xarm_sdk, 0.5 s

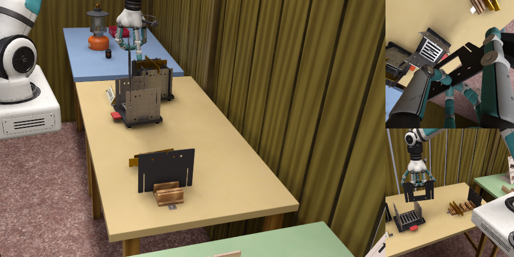R 500 334 1142, -9 1 -100, -95 29 9, 1, tips 0 -7 132, 100 -33 140, 5 7 134, -6 7 134, -89 -29 144. Base. Camera -4 -1126 1637, 42 78 -47, 89 -45 7
arm.set_servo_cartesian([500.3, 334.3, 1142.1, 175.0, -0.7, -107.1])
arm.set_gripper_position(6)
arm.move_thumb(0.0, -7.4, 132.4)
arm.move_index(100.0, -32.6, 139.9)
arm.move_middle(5.4, 7.1, 134.2)
arm.move_ring(-5.8, 7.3, 133.7)
arm.move_little(-89.3, -28.8, 144.5)
base.move(0.0, 0.0, 0.0)

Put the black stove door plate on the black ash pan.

arm.set_servo_cartesian([505.4, 403.4, 1120.1, 174.8, -0.2, -91.6])
arm.set_gripper_position(37)
arm.move_thumb(0.0, 10.2, 113.3)
arm.move_index(99.8, -32.6, 140.3)
arm.move_middle(-6.5, -10.2, 114.9)
arm.move_ring(6.8, -9.0, 115.5)
arm.move_little(-89.4, -28.8, 144.4)
base.move(-0.1, 0.2, 0.0)
